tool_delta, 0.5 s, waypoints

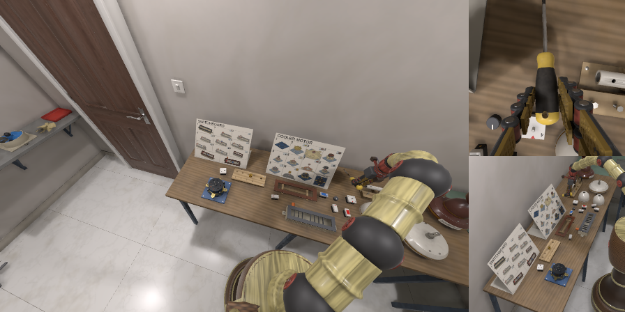R 772 861 498, 1 99 16, 100 0 -10, 33. Base. Camera 959, 0 77 64, 100 0 0

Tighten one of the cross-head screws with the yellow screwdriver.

R505500465501474465496 B500500500
